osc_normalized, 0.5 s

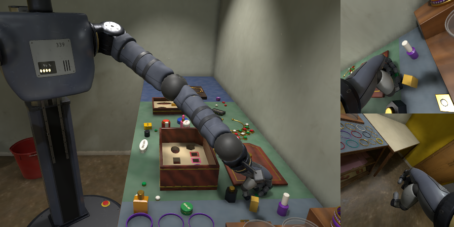R 477 -364 982, 5 -2 -100, 96 -26 5, 16, tips 17 25 106, 17 68 108, 6 44 74, -10 40 66, -21 39 60. L 695 367 776, 1 4 -100, -29 -96 -5, 3, tips 17 -32 106, 18 -57 108, 7 -43 74, -10 -40 66, -21 -39 59. Base. Camera 979 -199 1290, -72 58 -39, 62 79 2

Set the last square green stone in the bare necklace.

[0.000, 0.000, 0.000, 0.000, 0.000, 0.000, 0.67, 0.000, 0.000, 0.000, 0.000, 0.000, 0.000, 0.000, 0.000, 0.000, 0.000, 0.000, 0.000, 0.000, 0.000, 0.000, -0.001, 0.005, 0.069, 0.000, 0.000, 0.000, 1.00, 0.004, -0.013, -0.007, 0.006, 0.005, -0.015, 0.000, 0.001, -0.024, 0.001, 0.000, -0.023, 0.004, 0.001, -0.018, 0.000, 0.000, 0.000]
